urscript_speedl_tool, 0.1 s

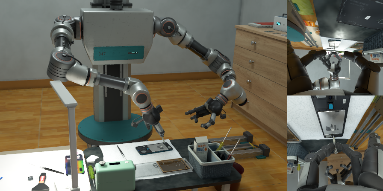R 89 667 1451, 42 87 25, -41 -7 91, 0, tips 0 -10 144, 23 87 141, 0 7 146, -23 87 141. L 271 652 1523, -67 69 -26, 36 0 -93, 39, tips 0 29 129, 23 -103 129, 0 -28 131, -23 -99 132. Camera 748, 1 32 95, 100 -2 0

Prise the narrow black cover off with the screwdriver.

speedl(in_tool([-0.007, -0.003, -0.001, 0.00, 0.00, 0.00]), a=5) # right
rq_move(255) # right
set_thumb([0.000, 0.000, 0.000]) # right
set_index([0.000, 0.000, 0.000]) # right
set_middle([0.000, 0.000, 0.000]) # right
set_ring([0.000, 0.000, 0.000]) # right
speedl(in_tool([0.000, 0.000, 0.000, 0.00, 0.00, 0.00]), a=5) # left
rq_move(174) # left
set_thumb([0.000, 0.000, 0.000]) # left
set_index([0.000, 0.000, 0.000]) # left
set_middle([0.000, 0.000, 0.000]) # left
set_ring([0.000, 0.000, 0.000]) # left
